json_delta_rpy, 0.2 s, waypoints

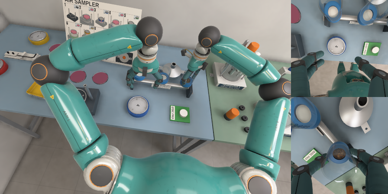R 537 -71 113, 0 -1 -100, 79 -62 0, 50, tips 0 -36 145, 12 32 146, -12 31 147. L 416 142 188, 0 0 -100, 0 -100 0, 77, tips 0 48 145, 12 -47 146, -12 -47 146. Base. Camera 73 134 658, 52 -1 -86, 10 -99 7

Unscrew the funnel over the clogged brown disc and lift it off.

{"right": {"position": {"x": 2.6, "y": 1.3, "z": 1.0}, "rotation": {"roll": 0.3, "pitch": -0.3, "yaw": 48.7}, "grip": 0.28, "thumb": {"thumb_x": 0.0, "thumb_y": 25.1, "thumb_z": -6.7}, "index": {"index_x": 0.0, "index_y": -19.8, "index_z": -5.0}, "middle": {"middle_x": 0.0, "middle_y": -19.2, "middle_z": -5.1}}, "left": {"position": {"x": 0.4, "y": 0.1, "z": 0.1}, "rotation": {"roll": -0.2, "pitch": -0.3, "yaw": 0.0}, "grip": 0.62, "thumb": {"thumb_x": 0.0, "thumb_y": 0.6, "thumb_z": 0.9}, "index": {"index_x": 0.0, "index_y": -0.4, "index_z": 0.0}, "middle": {"middle_x": 0.0, "middle_y": -0.4, "middle_z": 0.0}}, "base": {"forward": -0.7, "left": 0.2, "turn_left": 0.0}}
